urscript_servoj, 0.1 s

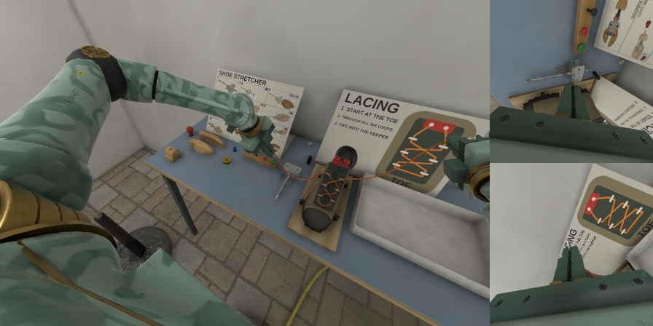R joints 46 33 -35 114 25 -64 117, 637 -174 321, 96 20 -17, -3 -54 -84, 3. L joints 107 50 -121 99 100 -41 140, 569 219 150, 39 -35 -85, 89 -10 44, 3. Torso joints 336. Base. Camera 134 44 573, 58 37 -72, 54 -84 0
servoj([0.8110, 0.5786, -0.6129, 1.9833, 0.4319, -1.1188, 2.0351]) # right
rq_move(248) # right
servoj([1.8739, 0.8657, -2.1078, 1.7220, 1.7436, -0.7146, 2.4358]) # left
rq_move(248) # left
set_torso([0.336])
set_base([0.000, 0.000, 0.0000])

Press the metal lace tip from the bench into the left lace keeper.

servoj([0.7281, 0.5541, -0.5608, 1.9883, 0.4983, -0.9686, 2.1546]) # right
rq_move(255) # right
servoj([1.8472, 0.9486, -2.0583, 1.8071, 1.5417, -0.4841, 2.6976]) # left
rq_move(255) # left
set_torso([0.337])
set_base([0.000, 0.000, 0.0001])
